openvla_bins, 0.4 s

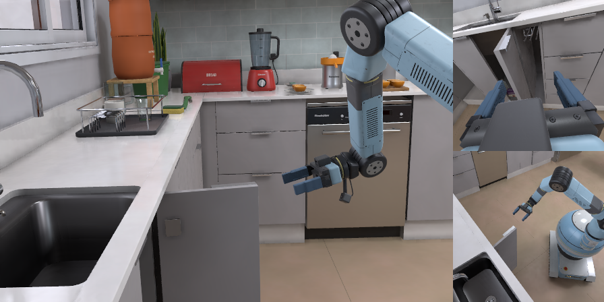R 181 88 1338, -95 30 -11, -18 -22 96, 94. Camera 1269, -3 -97 -23

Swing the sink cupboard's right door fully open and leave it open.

130 129 128 128 128 128 255
